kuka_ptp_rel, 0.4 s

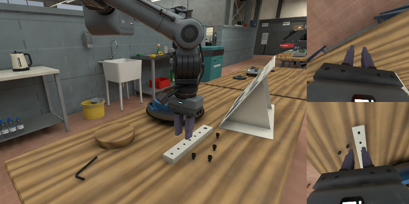R joints 80 65 -110 72 -61 5 38, 457 -547 940, 0 0 -100, -88 48 0, 25. L joints 89 28 -116 115 -66 -12 107, 366 122 977, 0 0 -100, 92 38 0, 25. Torso joints 558. Base. Camera 484 -1049 1218, -22 92 -33, 97 23 -2

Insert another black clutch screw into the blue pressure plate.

R: PTP_REL {A1 -5.39, A2 -9.21, A3 -1.28, A4 -17.98, A5 4.24, A6 7.22, A7 -6.41}
